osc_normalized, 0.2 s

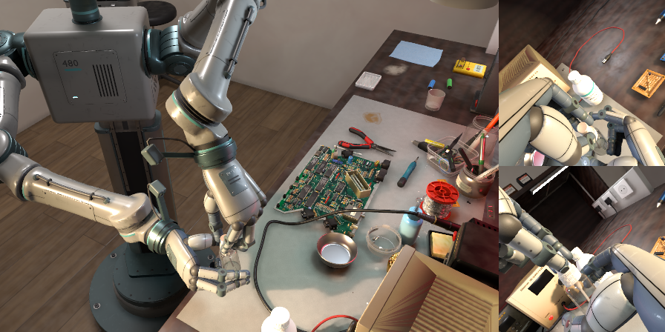R 614 325 106, 3 99 -10, 100 -3 0, 46, tips 15 17 122, 24 78 123, 6 78 123, -9 31 78, -18 32 71. L 613 300 164, -5 -14 -99, -77 -62 13, 8, tips 16 -36 121, 24 -58 122, 5 -60 123, -8 -29 64, -17 -31 56. Camera 1054 306 694, -76 6 -65, 7 100 0

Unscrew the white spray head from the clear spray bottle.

[0.000, 0.000, 0.000, 0.000, 0.000, 0.000, 0.24, -0.001, 0.015, 0.000, 0.000, -0.015, 0.000, 0.000, -0.019, 0.000, 0.000, 0.000, 0.000, 0.000, 0.000, 0.000, 0.000, 0.000, 0.003, -0.007, -0.006, 0.000, 1.00, -0.007, -0.017, -0.009, 0.000, 0.007, -0.001, 0.000, 0.000, 0.000, 0.000, 0.000, 0.000, 0.000, 0.000, 0.000]
